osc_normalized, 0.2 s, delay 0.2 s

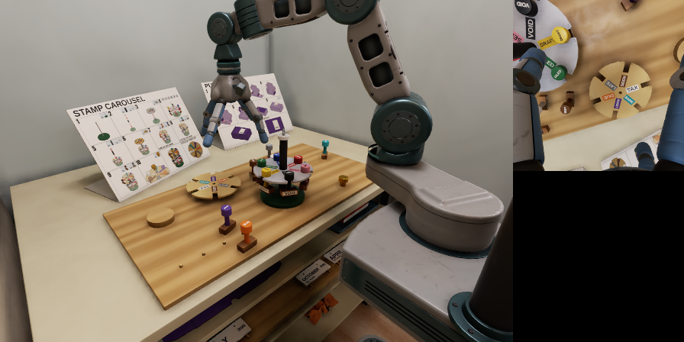R 568 142 202, -1 0 -100, 88 47 -1, 160, tips 0 -93 158, 125 0 138, 0 93 157, -124 0 138. Base. Camera -85 543 452, 73 -53 -43, -60 -80 -2

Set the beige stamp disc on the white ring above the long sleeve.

[0.146, 0.092, -0.282, -0.001, 0.003, 0.059, -1.00, 0.000, 0.000, 0.000, 0.000, 0.000, 0.000, 0.000, 0.000, 0.000, 0.000, 0.000, 0.000, 0.000, 0.000, 0.000]
